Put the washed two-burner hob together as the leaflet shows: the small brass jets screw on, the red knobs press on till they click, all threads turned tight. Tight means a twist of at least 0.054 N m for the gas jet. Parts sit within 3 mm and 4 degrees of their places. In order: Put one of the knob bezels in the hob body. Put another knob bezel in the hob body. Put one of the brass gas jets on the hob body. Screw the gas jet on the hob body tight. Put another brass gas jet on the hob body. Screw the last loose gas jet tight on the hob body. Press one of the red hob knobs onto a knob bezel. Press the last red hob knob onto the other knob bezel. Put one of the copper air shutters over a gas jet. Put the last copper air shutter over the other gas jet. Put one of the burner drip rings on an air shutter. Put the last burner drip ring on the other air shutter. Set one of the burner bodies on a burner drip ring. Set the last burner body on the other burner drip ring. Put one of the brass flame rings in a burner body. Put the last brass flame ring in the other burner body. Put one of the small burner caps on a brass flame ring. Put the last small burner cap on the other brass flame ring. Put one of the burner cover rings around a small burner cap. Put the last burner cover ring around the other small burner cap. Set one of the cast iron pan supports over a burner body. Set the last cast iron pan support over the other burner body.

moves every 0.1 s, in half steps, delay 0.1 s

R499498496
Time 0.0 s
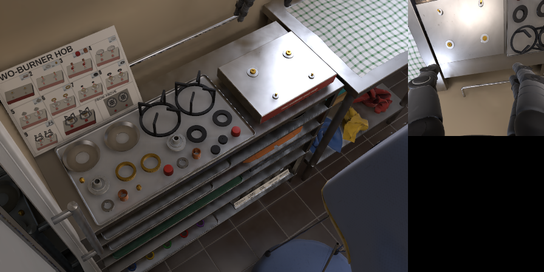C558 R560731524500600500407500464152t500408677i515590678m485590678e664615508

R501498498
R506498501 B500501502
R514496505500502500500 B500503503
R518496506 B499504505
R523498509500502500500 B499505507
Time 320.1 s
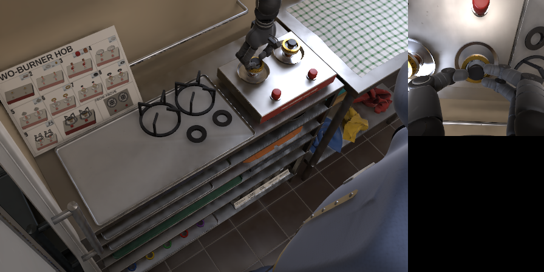C558 R558774504500600500418500443028t500473659i515524660m485523661e659649500

Rt500499500
hold
hold
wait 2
R500482498
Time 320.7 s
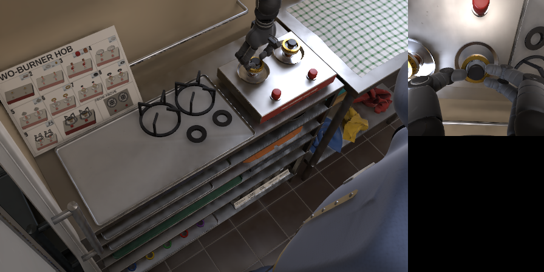C558 R558774504500600500418500443034t500471659i515527660m485527661e659649500

R500466498
R499458496
R501460496e503484497
R499474496
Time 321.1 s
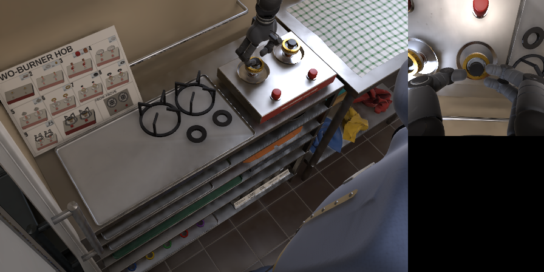C558 R558770504500600500418500443034t500471659i515527660m485527661e660648500

R500488498
hold
hold
hold
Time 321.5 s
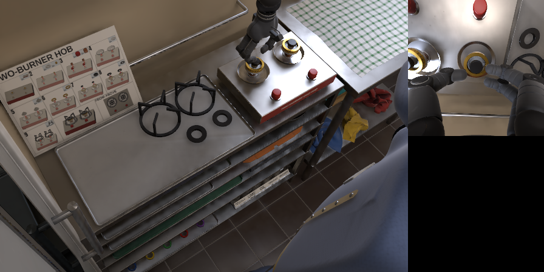C558 R558766504500600500418500443034t500471659i515527660m485527661e660646499

Rt500493507i500507507m500507506
Rt500475518i500527517m500527517
Rt500457520i500549519m500549519
Rt500450511i500554510m500554510
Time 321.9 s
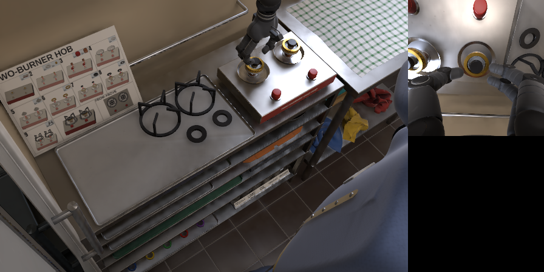C558 R558766504500600500418500443064t500456672i515543673m485543673e660646499

Rm500537501
Rt500478497i500518498m500518498
Ri500506499m500506499
hold
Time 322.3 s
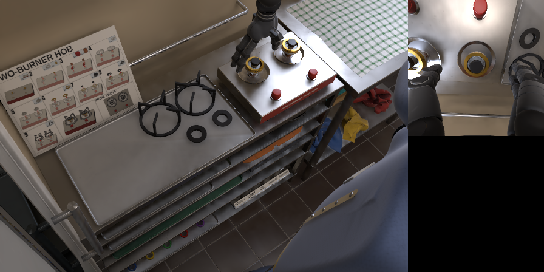C558 R558766504500600500418500443152t500413678i515589679m485589679e660646499

Rt500504500i500496500m500496500
R499494494t500512500i500488500m500488500
R498492492
R493490487t500510499i500490499m500490499
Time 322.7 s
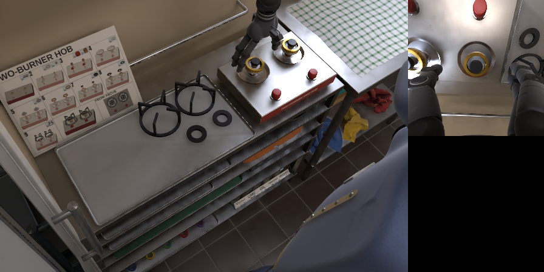C558 R558766504500600500417500443143t500417677i515582679m485582679e660646499

R489488480t500507499i500490499m500490499
R483490471t500506500i500489500m500489500
R480492468t500505500i500488500m500488500
R479494466t500506500i500488500m500488500
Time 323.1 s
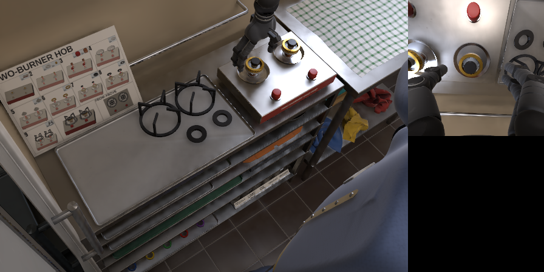C558 R555765500500600500417500443121t500426677i515570678m485570678e658645500

R479496466t500507500i500488500m500489500
R479498466t500508500i500488500m500488500e478498503
R479498466t500508500i500488500m500488500e480494503
R479498466t500509500i500488500m500488500
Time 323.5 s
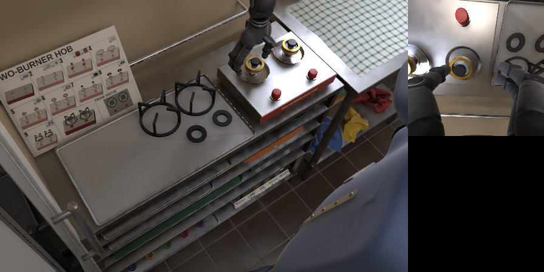C558 R552764494500600500417500444102t500433677i515557678m485558678e654644500

R479500464t500509500i500488500m500488500
R479502466t500509500i500488500m500488500
R479502466t500509500i500495500m500495500
R479502466t500509500i500495500m500495500
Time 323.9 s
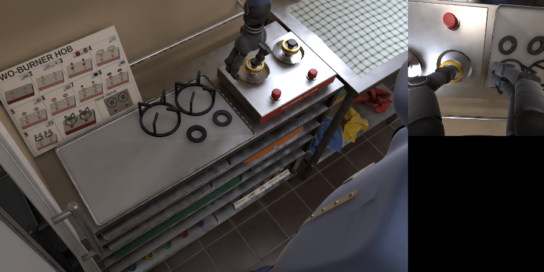C558 R547765488500600500417500444077t500444677i515543678m485543678e648644501

R479504466t500511500i500497500m500497500
R480506468t500512500
R480506468t500502500i500497500m500497500e474504502
R481506465t500502500i500499500m500499500e476502502
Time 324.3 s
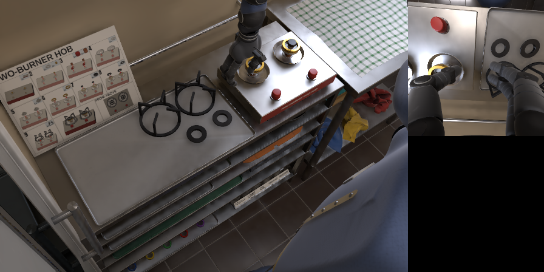C558 R542767481500600500417500443058t500458677i515538678m485538678e642645501

R481508465t500502500i500498500m500498500e476504502
R482510467t500507499i500496499m500496499
R480510470t500501500i500499500m500499500
R480512470t500501500i500501500m500501500
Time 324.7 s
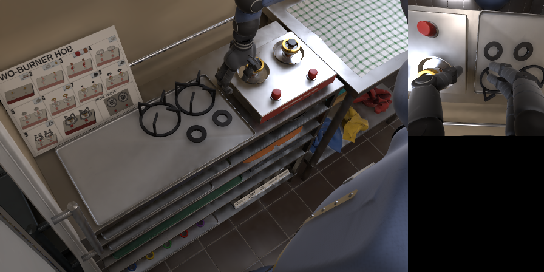C558 R538769474500600500418500443052t500461677i515535678m485536678e636645502

R480512468
R482514469
R483516471
R483518471
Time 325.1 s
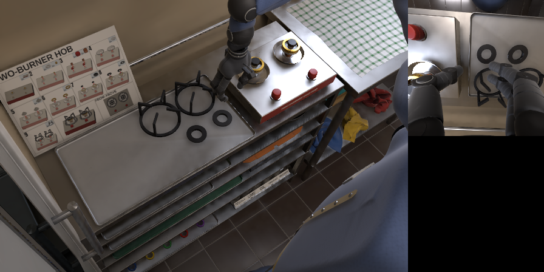C558 R534773469500600500417500444054t500460677i515537678m485537678e629647502

R483518473e475510500
R486522475
R486524477
R489528480
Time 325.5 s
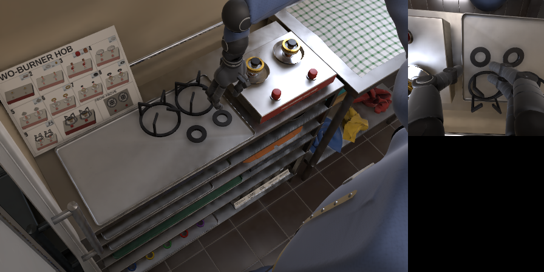C558 R531777464500600500418500443054t500461677i515537678m485537678e623649502

R491530481
R494530485
R495530489
R497526495
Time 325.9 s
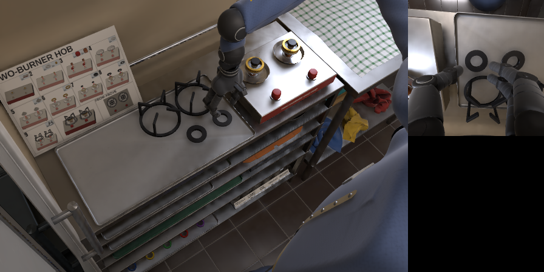C558 R529784461500600500418500443054t500461677i515537678m485537678e618653502

R501522496e498514500
R501514496e502508501
R499506496e502504501
hold
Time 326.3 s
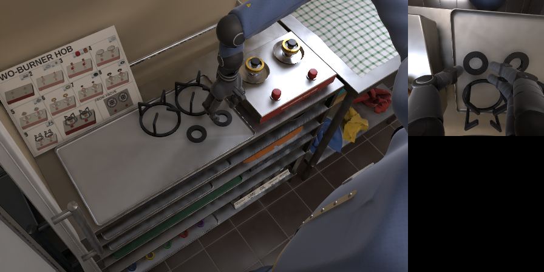C558 R529789460500600500418500443054t500461677i515537678m485537678e617656502

hold
hold
hold
R501508498
R501522498
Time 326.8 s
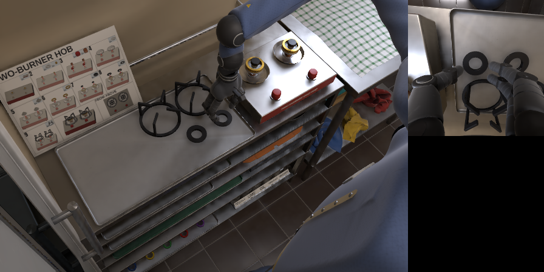C558 R529789460500600500418500443054t500461677i515537678m485537678e616656502

R501530498
R501528498
R501522498
R501514498
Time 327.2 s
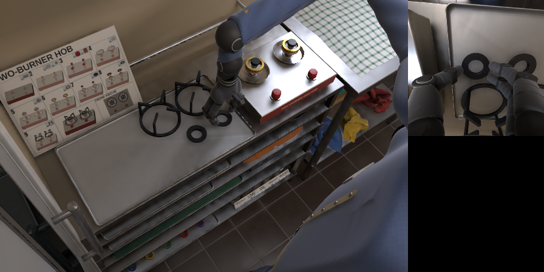C558 R529796461500600500418500443054t500461677i515537678m485537678e616660502

R501510496
R501506496
hold
R500498498
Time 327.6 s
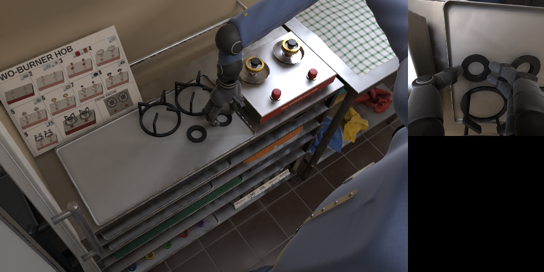C558 R529798461500600500418500443054t500461677i515537678m485537678e615662502

Rt500505500i500495500m500495500
hold
Rt500505500
Rt500505500i500495500m500495500
Rt500505500i500499500m500499500
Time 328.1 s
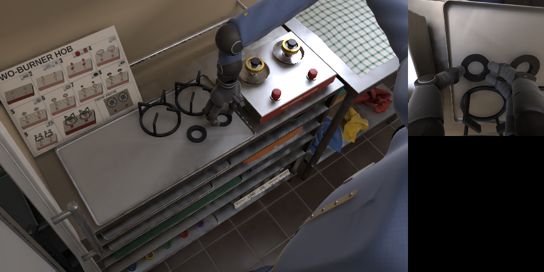C558 R529798461500600500418500443047t500465677i515534678m485534678e615662502

Rt500505500
Rt500505499i500496499m500496499
Rt500514495i500488497m500488497
Rt500523492i500480495m500480495
Rt500526490i500478494m500478494
hold
R500496498
R500492498
R499486496
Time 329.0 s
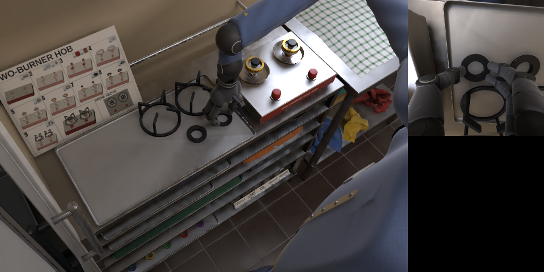C558 R529798461500600500418500443045t500467677i515534678m485534678e616662502

R501480496
R501476496
R501474498e506482501
R500472498
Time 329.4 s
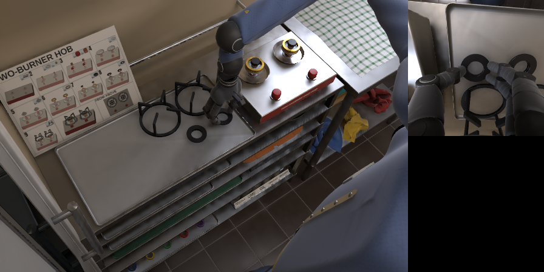C558 R529795461500600500418500443044t500467677i515534678m485534678e616660502

R500478498
R499488496
hold
R500496498
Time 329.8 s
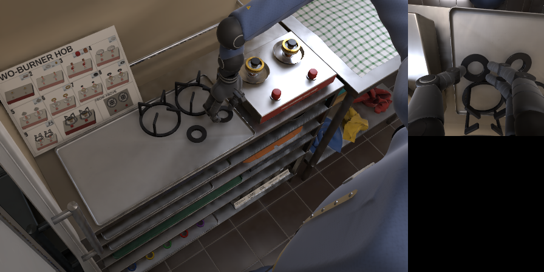C558 R529791461500600500418500443044t500467677i515534678m485534678e616657502

hold
R501492498
R501482498
R505464503
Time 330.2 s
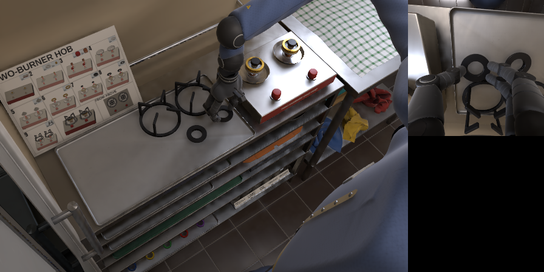C558 R529791461500600500418500443044t500467677i515534678m485534678e617657502

R511442510
R524428523
R540422538e572458501
R552424553e588458499
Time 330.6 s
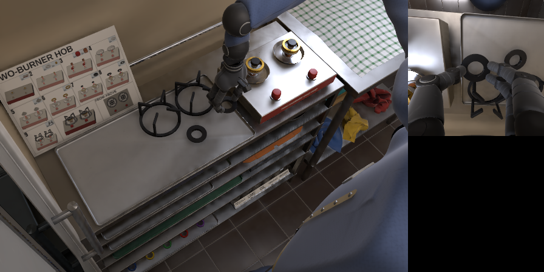C558 R533779465500600500418500443044t500467677i515534678m485534678e623652502

R562432561e598468497
R567442566e601476494
R568454570e597486491
R569460572e596494489
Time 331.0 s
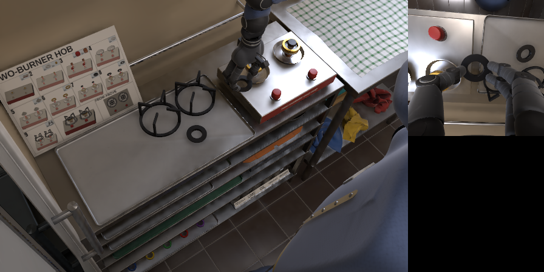C558 R546766478499600500418499443044t500467677i515534678m485534678e643644501

R571464573e591498486
R575468575e593500484
R573474575e587508483
R573480575e582510482
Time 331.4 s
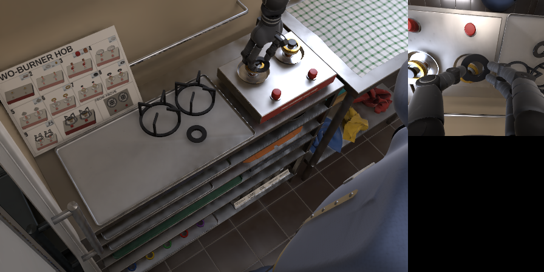C558 R561759494499600499418499443044t500467677i515534678m485534678e663643498

R573484575e572510481
R576486576e567512480
R576490576e565518480
R573496575e559520482
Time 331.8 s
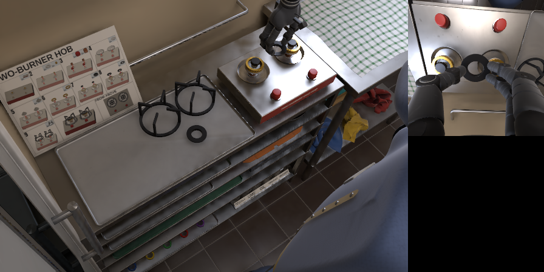C558 R577756511499600499418499443044t500467677i515534678m485534678e679645494

R573506573e549516482
R564516563
R549524548
R529526528
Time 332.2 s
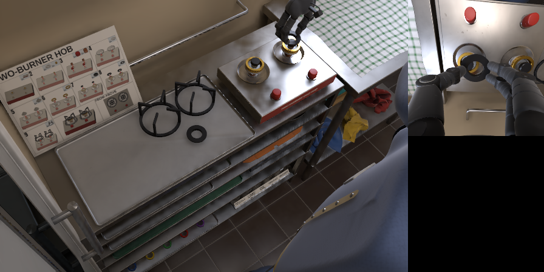C558 R591759524499600499418499443044t500467677i515534678m485534678e690649490

R511522510
R502512500
R499504496
R501498496502500500500
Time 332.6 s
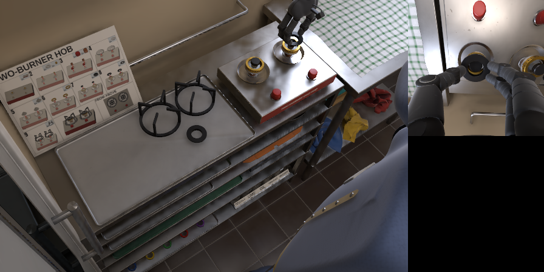C558 R594764529500600499417499444044t500467677i515534678m485534678e692651490

hold
R499496496
hold
hold
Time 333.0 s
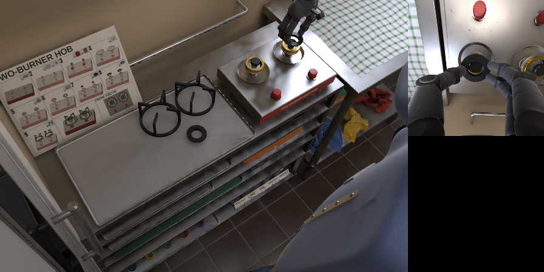C558 R594764528500600500418500443044t500467677i515534678m485534678e692651490

R497496497
hold
R499496496
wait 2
R501504496
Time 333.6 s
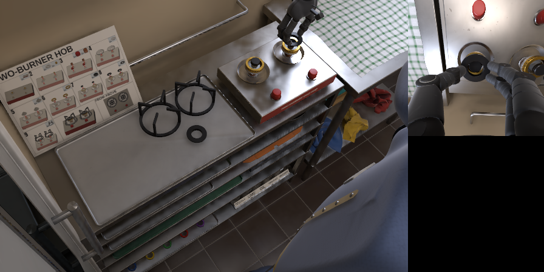C558 R594764528500600500418500443044t500467677i515534678m485534678e691651490

R501510496
R501514496
R501512498
R501510498
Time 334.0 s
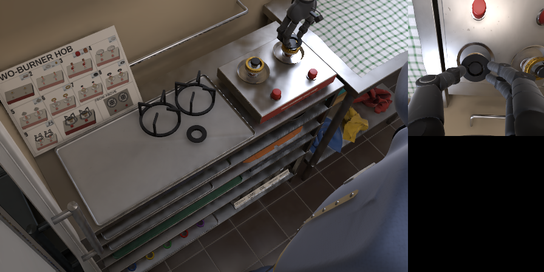C558 R594767528500600500418500443044t500467677i515534678m485534678e691652490

R499506496
R499502496
R499502496
R499504496
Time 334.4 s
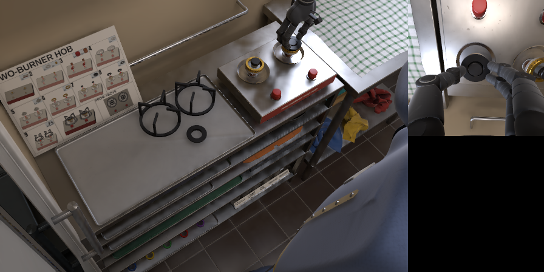C558 R594769528500600500418500443044t500467677i515534678m485534678e691653490

R499508496
hold
hold
hold
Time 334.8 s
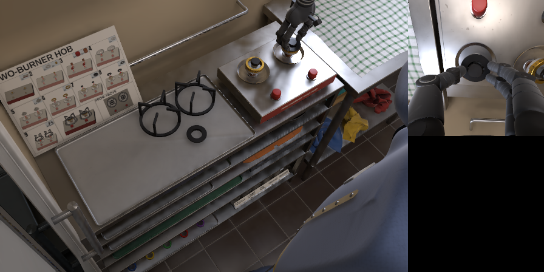C558 R594771528500600500418500443044t500467677i515534678m485534678e690653491

hold
hold
R501496498
R503496497
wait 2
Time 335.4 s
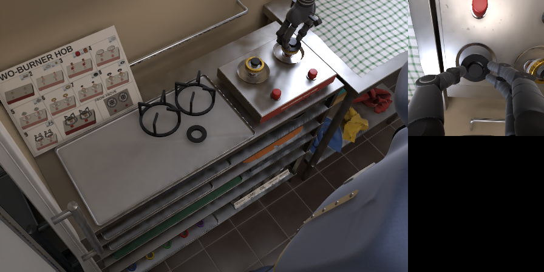C558 R595771528500600500418500443044t500467677i515534678m485534678e691653490

hold
R499496496
R497496497i500479494m500479494
Rt500519494i500484496m500485496
Rt500505498i500495498m500495498
Rt500495500i500503500m500503500
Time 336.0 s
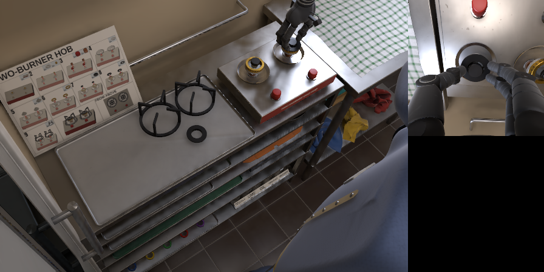C558 R594771528500600500418500443045t500467677i515534678m485534678e691653491

Rt500494500i500504500m500504500
Rt500493500i500505500m500505500
Rt500496500i500503500m500503500
Rt500499500i500501500m500501500
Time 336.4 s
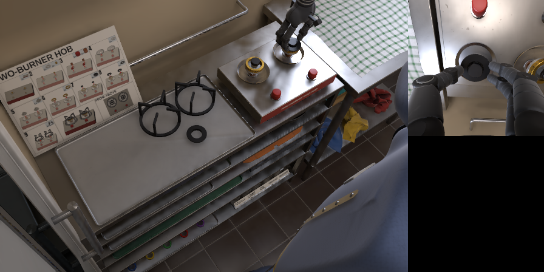C558 R594771528500600500418500443053t500462677i515537678m485537678e691653491

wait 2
R501494496
hold
R500492498
R500494498
hold
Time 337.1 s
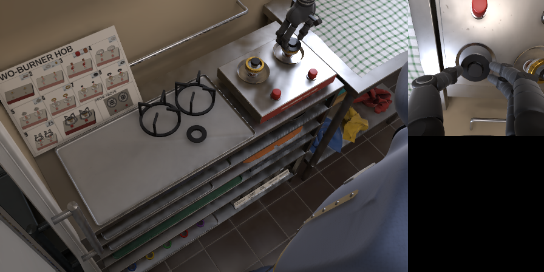C558 R594770528500600500418500443055t500461677i515538678m485538678e691653490

hold
R499486496
R496476493e500492500
R481466480e492484502
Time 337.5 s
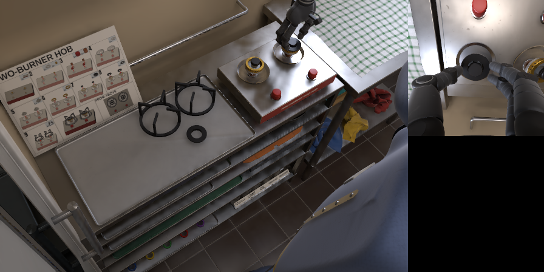C558 R594769528500600500418500443055t500461677i515538678m485538678e691653490

R462464462
R442470440
R427480427
R422492422e442486522
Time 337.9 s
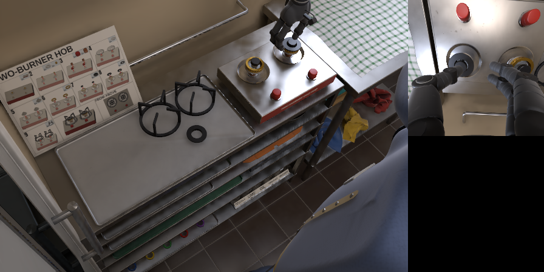C558 R585763519500600501417500443055t500461677i515538678m485538678e687650492

R419496421e433482522
R421498420e431484521
R423502418e428492519
R421502418e428496519
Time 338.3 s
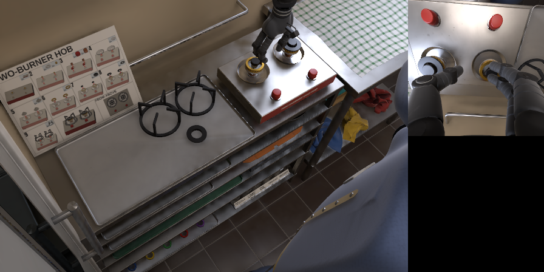C558 R571763506501600501417501444055t500461677i515538678m485538678e673646496

R421504420e420498517
R421508420e417498516
R422510422e419500513
R421510420499500502500e414504510
